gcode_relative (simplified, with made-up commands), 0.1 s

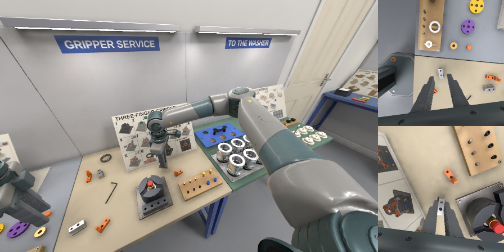R 584 -93 55, 1 0 -100, -86 51 -1, 16. L 461 295 160, 0 0 -100, 97 25 0, 34. Base. Camera 137 -35 589, 75 -34 -57, -41 -91 0

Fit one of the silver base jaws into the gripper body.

T1 G91 G1 X-19.3 Y1.9 Z12.0 A0.0 B0.0 C0.0 S0.0
